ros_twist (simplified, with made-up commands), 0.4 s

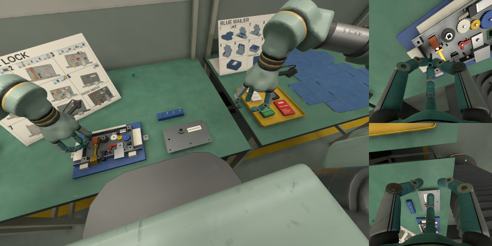R 352 -331 169, 0 0 -100, -81 59 0, 35, tips 0 -26 147, 22 13 147, -22 13 147. L 427 269 70, 0 0 -100, -1 -100 0, 10, tips 0 13 147, 12 -6 146, -11 -6 146. Base. Camera 94 -22 537, 54 -17 -82, -29 -96 0

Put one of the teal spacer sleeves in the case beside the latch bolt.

right_twist: {linear: {x: -0.001, y: 0.001, z: 0.000}, angular: {x: 0.00, y: 0.00, z: 0.00}}
right_gripper: {position: 0.035}
right_thumb: {thumb_x: 0.000, thumb_y: 0.000, thumb_z: 0.000}
right_index: {index_x: 0.000, index_y: 0.000, index_z: 0.000}
right_middle: {middle_x: 0.000, middle_y: 0.000, middle_z: 0.000}
left_twist: {linear: {x: -0.001, y: 0.001, z: -0.001}, angular: {x: 0.01, y: 0.00, z: -0.02}}
left_gripper: {position: 0.000}
left_thumb: {thumb_x: 0.000, thumb_y: 0.000, thumb_z: 0.000}
left_index: {index_x: 0.000, index_y: 0.000, index_z: 0.000}
left_middle: {middle_x: 0.000, middle_y: 0.000, middle_z: 0.000}
cmd_vel: {linear: {x: 0.000, y: 0.000}, angular: {z: 0.000}}
